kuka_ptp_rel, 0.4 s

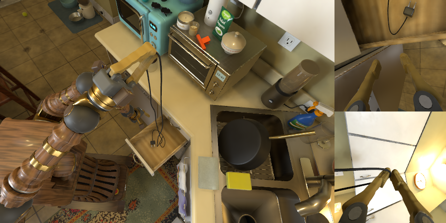R joints 150 -13 58 38 37 10 -146, 512 186 1529, 68 57 46, -29 -36 88, 2. L joints 136 4 -10 123 27 10 -79, 426 355 767, 34 20 -92, -61 -70 -37, 48. Torso joints 264. Camera 553 -80 1803, 2 44 -90, 100 7 5

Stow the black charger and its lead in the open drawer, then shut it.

R: GRIP(0.0)
